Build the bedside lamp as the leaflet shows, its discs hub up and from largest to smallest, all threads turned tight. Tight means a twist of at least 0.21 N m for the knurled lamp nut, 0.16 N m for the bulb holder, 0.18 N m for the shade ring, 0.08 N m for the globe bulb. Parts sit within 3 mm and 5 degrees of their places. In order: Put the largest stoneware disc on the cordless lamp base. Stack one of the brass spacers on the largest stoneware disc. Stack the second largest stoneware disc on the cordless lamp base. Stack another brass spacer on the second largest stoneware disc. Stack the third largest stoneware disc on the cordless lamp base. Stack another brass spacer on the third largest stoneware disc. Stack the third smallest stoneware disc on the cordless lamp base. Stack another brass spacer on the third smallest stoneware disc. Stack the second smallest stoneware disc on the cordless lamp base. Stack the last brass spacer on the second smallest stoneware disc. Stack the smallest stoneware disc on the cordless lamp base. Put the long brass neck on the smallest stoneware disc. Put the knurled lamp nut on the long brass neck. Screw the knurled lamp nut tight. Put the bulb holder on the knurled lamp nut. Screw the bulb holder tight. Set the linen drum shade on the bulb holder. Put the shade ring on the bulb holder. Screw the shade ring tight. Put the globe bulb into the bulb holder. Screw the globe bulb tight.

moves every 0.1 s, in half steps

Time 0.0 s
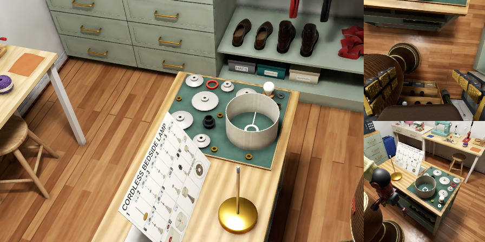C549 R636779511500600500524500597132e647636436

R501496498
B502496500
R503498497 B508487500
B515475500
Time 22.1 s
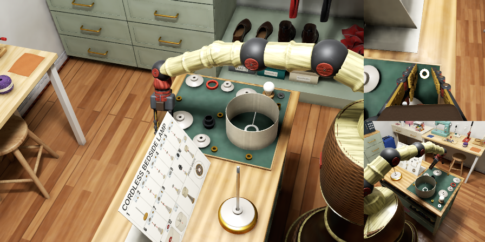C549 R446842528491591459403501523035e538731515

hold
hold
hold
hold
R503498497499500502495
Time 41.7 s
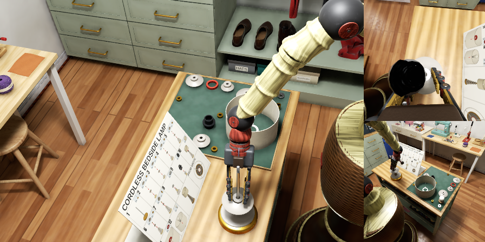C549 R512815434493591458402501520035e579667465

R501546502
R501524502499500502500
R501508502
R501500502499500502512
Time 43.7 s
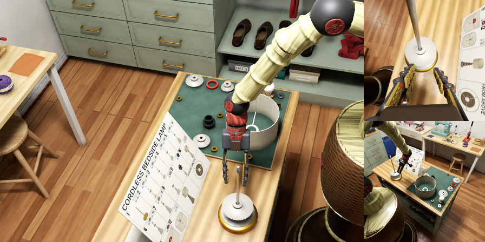C549 R511818457495590457401500512047e576671477

R466518623502474499500
R466518623502474501500
R466518623501474502500
R466518623501474502500
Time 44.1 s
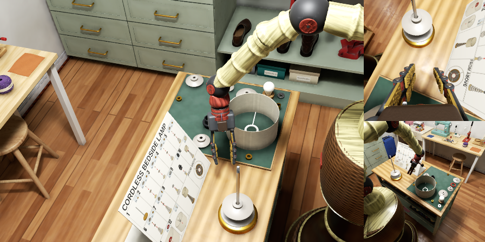C549 R504822483503590457400500493047e567679490

R467518622502474501500
R468518618502476501500
R470518610502478501500
R479524583502482501500
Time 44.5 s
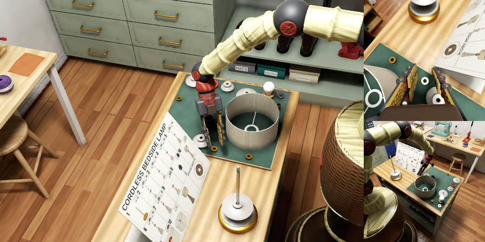C549 R497827507511590458403500476038e559691503

R486532552502486501500
R495532519
R501524498
R504512493
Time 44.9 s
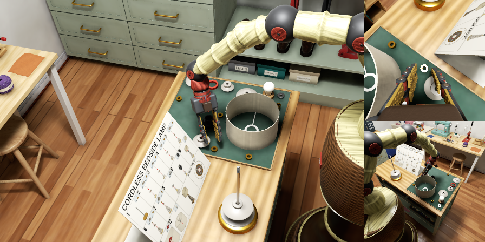C549 R496833514513590459405500470038e556698507

hold
hold
hold
hold
hold
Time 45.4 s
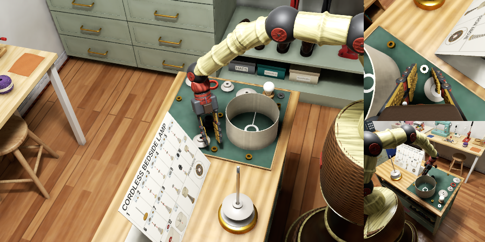C549 R496834513513590459404500470038e556698507

R501498496
hold
hold
hold
R506514491
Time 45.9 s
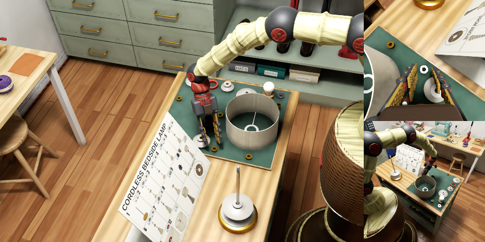C549 R496834513513590459404500470038e556698507

R509530484
R510540480
R506532485
R505518489
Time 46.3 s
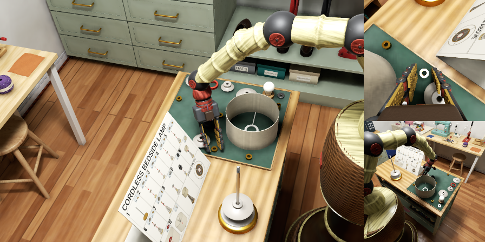C549 R497841510513590459405501470038e554702506

R504504495501500502500
R503504497499500502481
hold
hold
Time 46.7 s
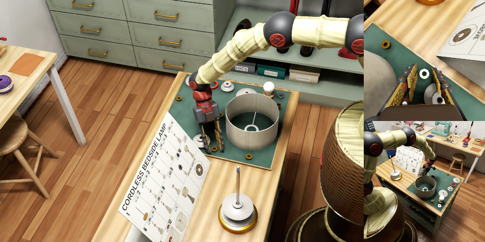C549 R497841510513591460405501470039e554702506

hold
hold
R501502496
hold
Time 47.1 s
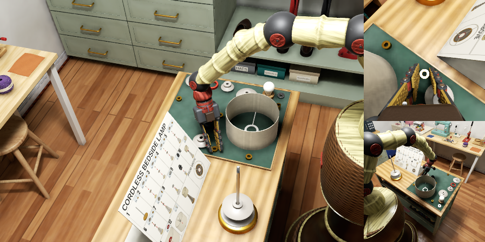C549 R497841510513591460405501470026e554702506

hold
hold
R501502496499500502493
R501502496499500502504
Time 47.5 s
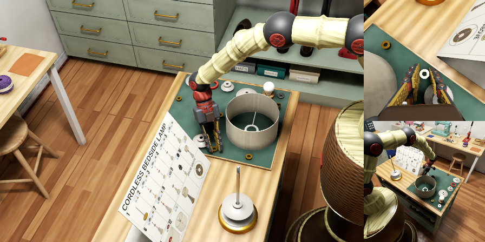C549 R497841509513591460405501470025e554702505

hold
R502502499
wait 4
R503486497
R504468495
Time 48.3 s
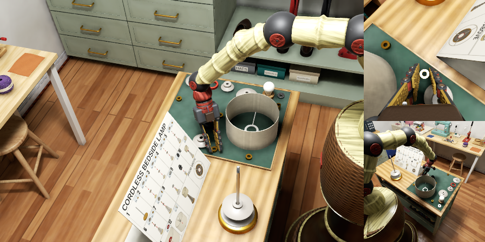C549 R497841509513591460405500470025e554702505

R508436479
R513412460
R517398438
R519396424
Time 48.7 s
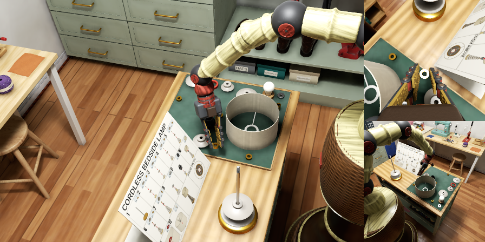C549 R499826502512591460404499470025e560688499

R518398420
R518398420
R518400418
R518398418
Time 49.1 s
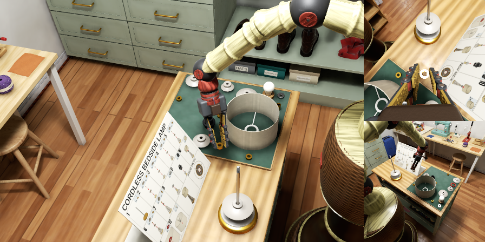C549 R502806485512591461404500470025e569672488

R520398420
R520396420
R520398420
R520398420
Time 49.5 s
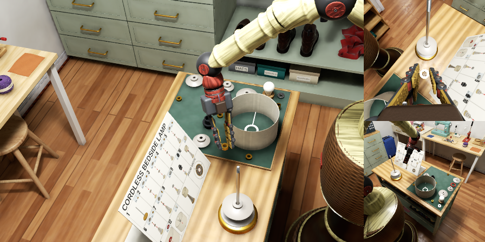C549 R505785469512591461404499471025e580659478

R519398422
R519398422
R521408417
R522424413
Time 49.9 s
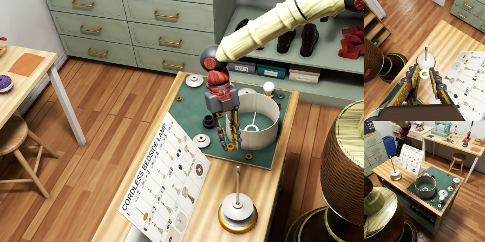C549 R508766452512591461404500470025e592650471

R521452415
R519478424
R513494444
R507496467498498499500
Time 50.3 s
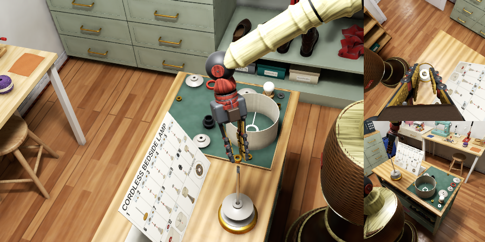C549 R511760436512591460405500470025e596647466

R506498487
hold
hold
hold
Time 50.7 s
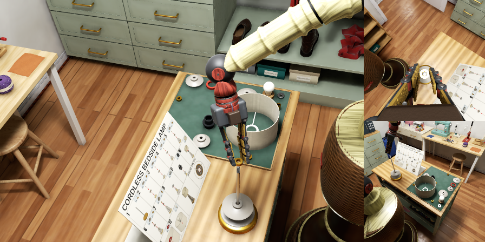C549 R512761434513591460405500470025e596648465

hold
hold
hold
R503496503
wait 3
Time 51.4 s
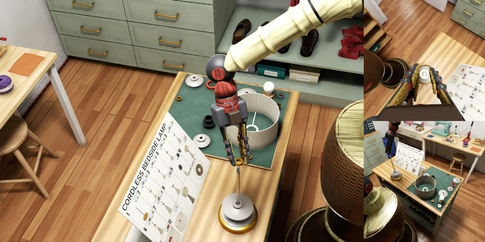C549 R512761434513591460405500470025e596648465

R503510505
R503522505
R503530505
R501532502
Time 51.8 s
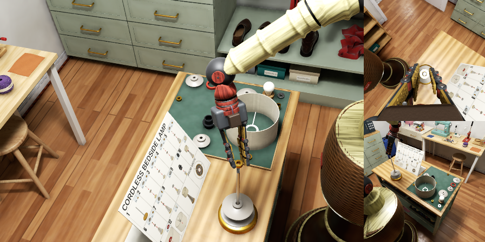C549 R512765435513591460405500469025e594649465

R503544503
R504560501
R501584502
R501602502
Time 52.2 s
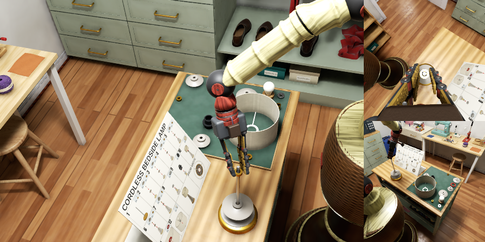C549 R512778435513591460405500469025e589653465

R501610502
R501612502499502502500
R501610502
R502608501
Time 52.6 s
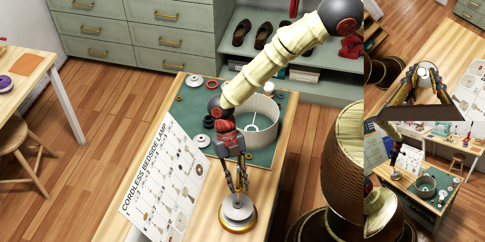C549 R512799435514590460405501469025e577664465

R502594501
R501576502
R501546502
R501524502
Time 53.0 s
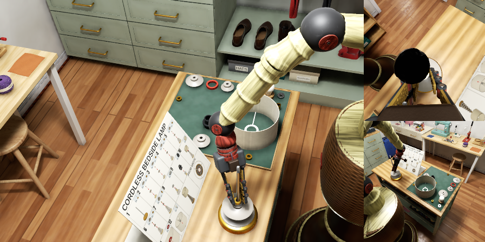C549 R512818435513590459405500470025e570673465

R501508502
R501500502500500500512
hold
hold
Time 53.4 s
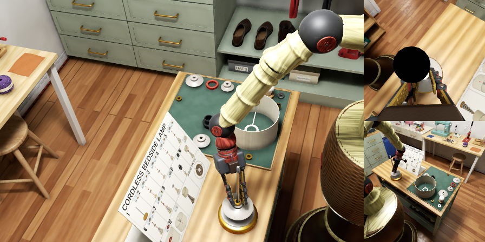C549 R512820435513590460405500470025e569674465

hold
hold
hold
hold
hold
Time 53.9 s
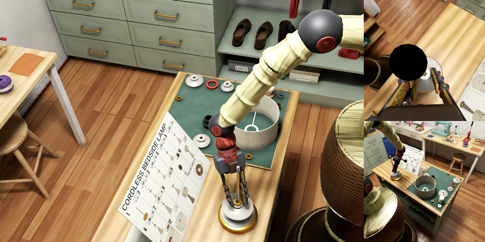C549 R512820435513591460405500470037e569674465

hold
hold
R498488516
R492476535
R484460568500502500500
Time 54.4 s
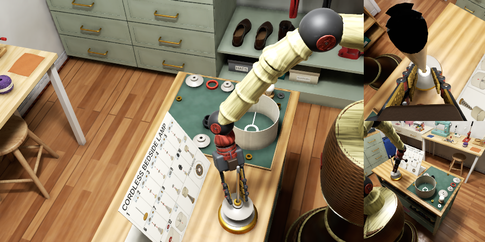C549 R511818438513591460405500470037e569673466

R480450596500504500500
R484448618500506500500
R496454628500508500500
R512468632500510500500
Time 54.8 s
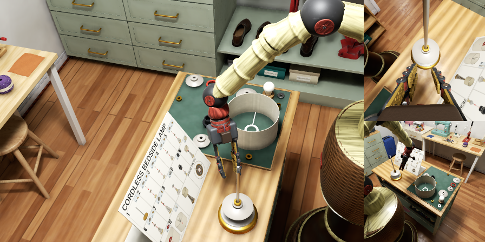C549 R508808460511590459403500474037e572669477

R523480635502510501511
R534488636502512499500
R536490634502512499500
R538494635501512498500
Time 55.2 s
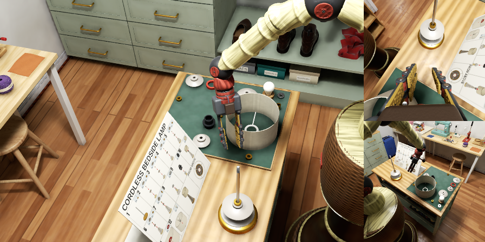C549 R513805488507590458402500482042e577667490

R538494635500512500500
R538494635502512501500
R536492632502512499500
R536492632502512499500
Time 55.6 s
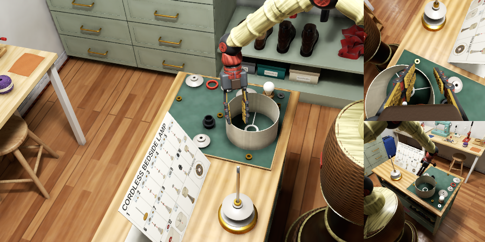C549 R521804516503590457400499491048e582668503

R536492632502512499500
R536492634502512499500
R536494632502512499500
R536494632502512501500
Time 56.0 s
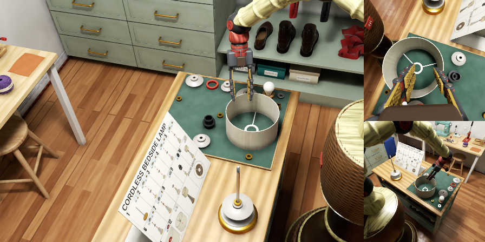C549 R528803543500590457400500500048e586672516

R535494632502512501500
R535504630501512498500
R535520623501512498500
R529556607502512501500
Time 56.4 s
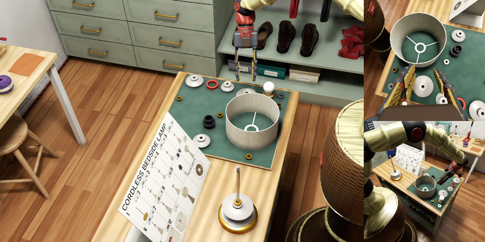C549 R536804570497590457400500508048e588679531

R522584585502512501500
R515600550502510499500
R506594522502508499500
R501570504
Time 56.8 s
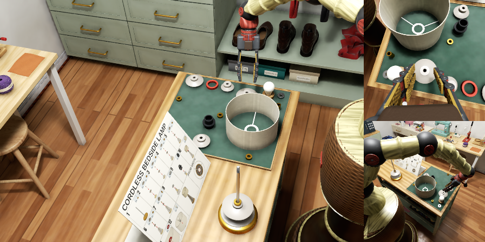C549 R539823584494590457401501515048e588694543

R501542496504504501500
R501516496
hold
hold
